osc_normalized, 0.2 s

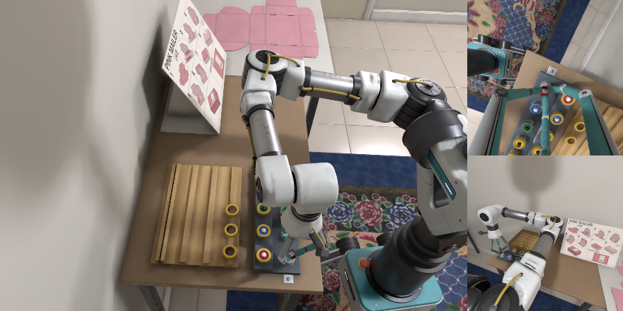R 448 49 61, 0 0 -100, 96 -28 0, 12, tips 0 -13 197, 11 6 198, -10 7 198. Camera 651 394 907, -10 -61 -79, -99 14 2

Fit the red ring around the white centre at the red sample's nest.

[0.005, -0.001, -0.011, 0.000, 0.000, 0.000, 1.00, 0.000, 0.000, 0.000, 0.000, 0.000, 0.000, 0.000, 0.000, 0.000]
